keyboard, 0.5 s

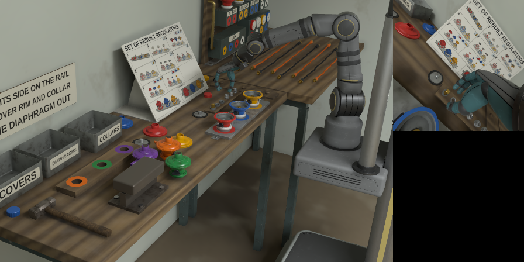R 133 747 1971, 1 100 0, -89 1 46, 28, tips 12 19 105, 21 60 106, 5 60 105. Base. Camera 850, 2 42 91, 100 -4 0

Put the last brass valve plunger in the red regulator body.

> a30 f33 w19
